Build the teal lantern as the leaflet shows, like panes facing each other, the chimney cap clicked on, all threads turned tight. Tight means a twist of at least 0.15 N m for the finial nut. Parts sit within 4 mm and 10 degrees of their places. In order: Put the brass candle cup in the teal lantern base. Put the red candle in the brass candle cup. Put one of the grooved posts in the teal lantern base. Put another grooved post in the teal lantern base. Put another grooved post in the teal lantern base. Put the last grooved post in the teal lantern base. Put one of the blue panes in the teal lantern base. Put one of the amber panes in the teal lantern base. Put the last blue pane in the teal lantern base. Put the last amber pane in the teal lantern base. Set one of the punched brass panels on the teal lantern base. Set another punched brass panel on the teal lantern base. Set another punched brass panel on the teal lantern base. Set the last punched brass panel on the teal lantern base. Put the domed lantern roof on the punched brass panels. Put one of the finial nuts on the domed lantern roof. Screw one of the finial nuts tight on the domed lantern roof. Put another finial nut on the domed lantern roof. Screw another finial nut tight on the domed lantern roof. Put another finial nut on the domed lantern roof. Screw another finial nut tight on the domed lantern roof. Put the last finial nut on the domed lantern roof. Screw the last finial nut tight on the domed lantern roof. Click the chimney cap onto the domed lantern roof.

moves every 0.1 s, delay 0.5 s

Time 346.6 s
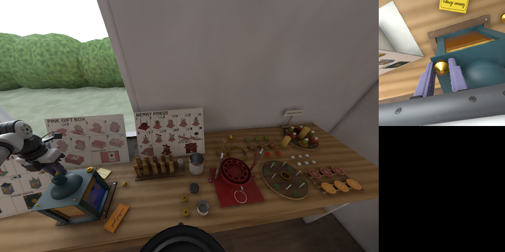C539 R366625320501600499599499490024e411571243 E493539

R499500500500553500500
R499500500500554500500
R500500500500554500500
R500500501500554499500
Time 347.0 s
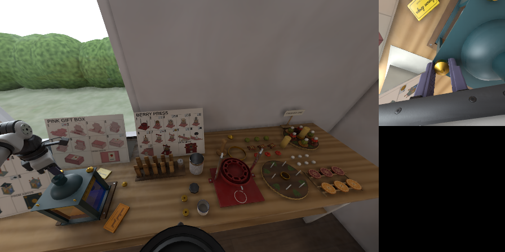C539 R366625320501600499565498424024e410572243 E493539

R500500500500554500500
R500500500500550500500
R500500500500532500500
R500500500499513500500
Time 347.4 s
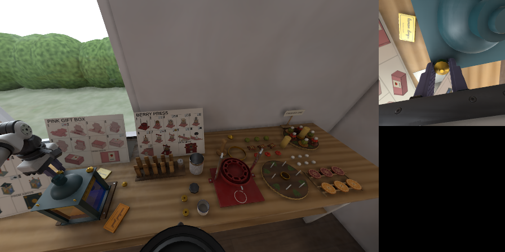C539 R366625320501600499494499400024e410572243 E493539

hold
R500500500500501500500
hold
R500500500500501500514
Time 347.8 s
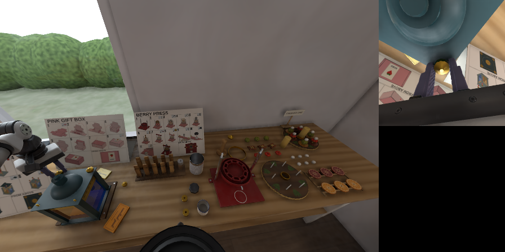C539 R366625320501600499435500424025e410573242 E493539

R500500500500500500500
hold
hold
hold
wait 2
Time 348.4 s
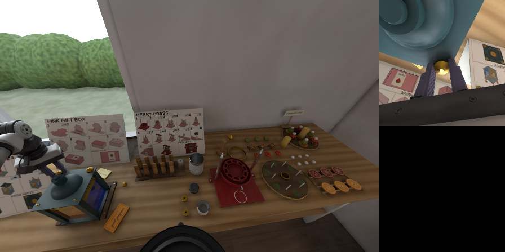C539 R366625320501600499426500432024e410573243 E493539

hold
R500489500
R501476500
R502461500
R504454501500500500514
R510454502
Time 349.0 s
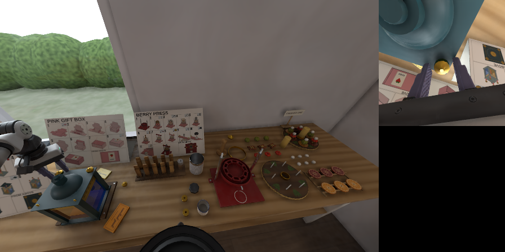C539 R366625320501600499426500432038e410573243 E493539

R517461504500498500500
R523473505501492501500
R526483505501485503500
R532492506501482503500
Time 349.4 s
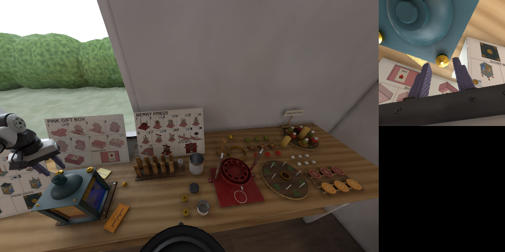C539 R366613320501600499426500432038e411565244 E493539

R537498508501482503500
R540503509501482503500
R541507508501482503500e500500495
R541510508502482503500
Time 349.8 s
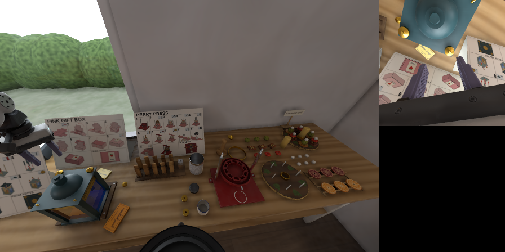C539 R372599321500600499430500429052e412560243 E493539

R540513508502481503500
R539516508502481502500
R537519508502482502500
R532524507502484502500
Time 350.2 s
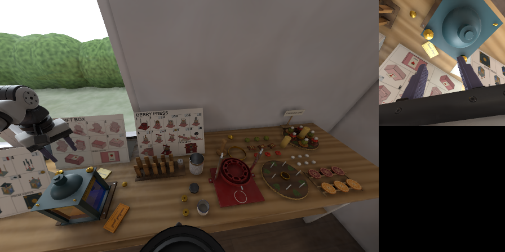C539 R389598324494600500454497411052e413557239 E493539

R525529506502487502500
R516539504501492501500
R508548502
R503554500
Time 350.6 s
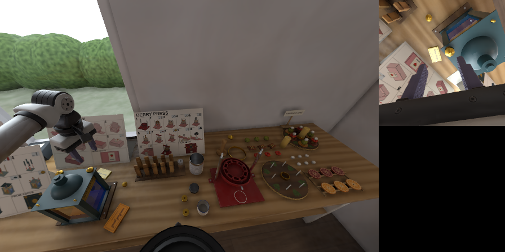C539 R406604328489599500479498402052e413557239 E493539

R501555500
R500553500
R499549500
R499538500
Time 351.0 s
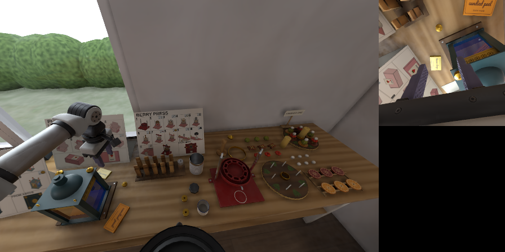C539 R415618330486599500495499400052e412562241 E493539

R500527500
R500514500
hold
hold
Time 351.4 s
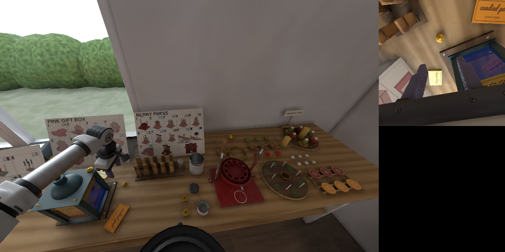C539 R416638330487599500495499400052e411570242 E493539

hold
R501509500500497500488
R501520500500494500500
R501527500500492500500
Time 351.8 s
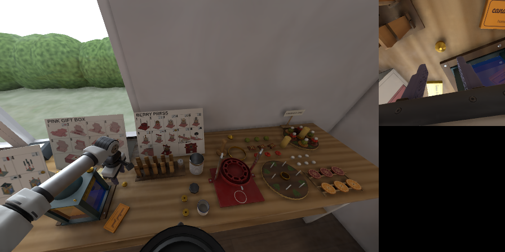C539 R416650330487599500494499400052e410576242 E493539

R501527500500492501500
R501524500e500515503
R501520500e500514500
R500518500
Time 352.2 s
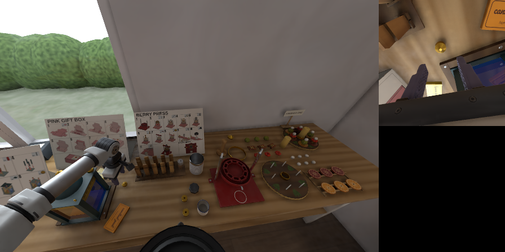C539 R416654330487599499499499400052e410578243 E493539

R500516500
R499509500
hold
R500500500
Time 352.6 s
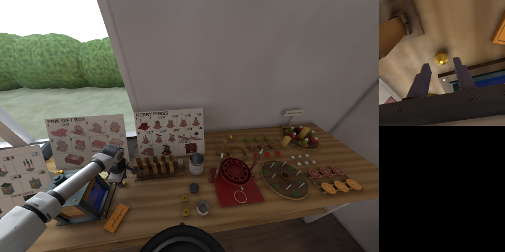C539 R416663330486599498506499400040e410582245 E493539

R500500500500500500460
hold
hold
hold
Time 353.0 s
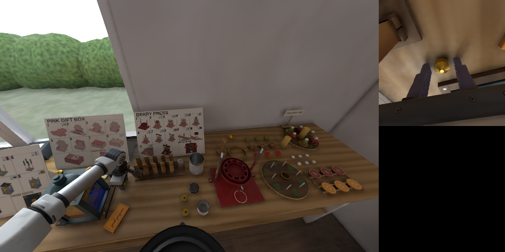C539 R416668330486599498506499400040e410586245 E493539

hold
hold
hold
hold
R501488500
